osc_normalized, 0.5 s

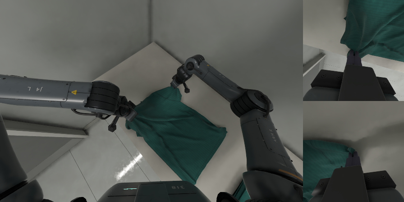R 598 -189 72, 18 5 -98, 59 -80 7, 3. L 354 100 211, 10 -9 -99, -67 -74 0, 3. Base. Camera 216 -2 751, 36 -1 -93, -3 -100 0

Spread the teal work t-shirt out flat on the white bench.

[0.019, -0.040, 0.001, -0.039, -0.081, -0.016, 0.96, 0.004, 0.170, -0.288, 0.013, 0.014, 0.014, 0.97, 0.000, 0.000, 0.000]
